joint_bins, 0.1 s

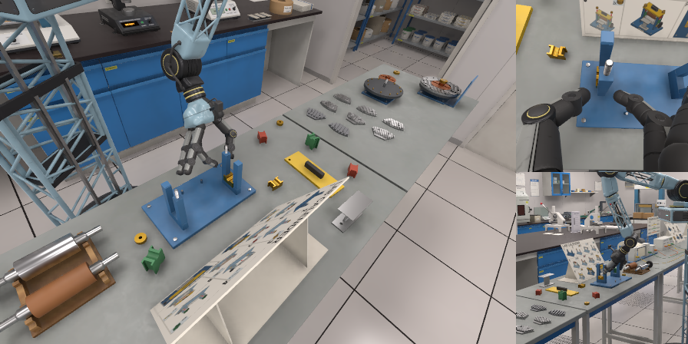R joints -13 70 0 135 34 -58 109, 522 -27 107, 51 -37 -78, -56 -83 3, 36, tips 0 -30 175, 30 125 157, 0 29 178, -30 122 159. Torso joints 824. Camera 700 -562 626, -8 70 -71, 97 20 9

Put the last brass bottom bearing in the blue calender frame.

128 128 128 128 128 128 128 60 128 128 128 128 128 128 128 128 128 128 128 128 134
